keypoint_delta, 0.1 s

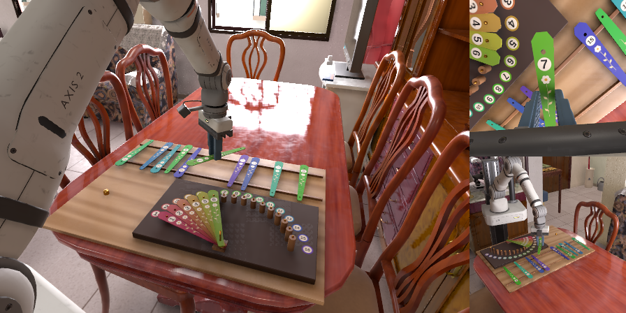R -44 408 704, 0 100 0, -54 0 84, 21. Base. Camera 513, 2 51 86, 100 -3 0

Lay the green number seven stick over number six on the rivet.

R505499469486501499516501501 B500500500
